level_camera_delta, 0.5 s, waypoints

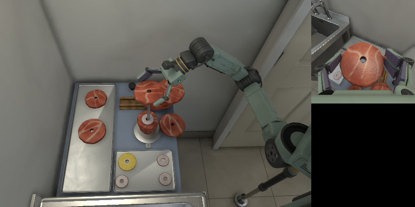R 3 748 538, -75 57 -34, -46 -8 88, 109. Base. Camera 1089, 4 84 54, 100 -4 0

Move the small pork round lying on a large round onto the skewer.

R501627502500500500497 B500500500
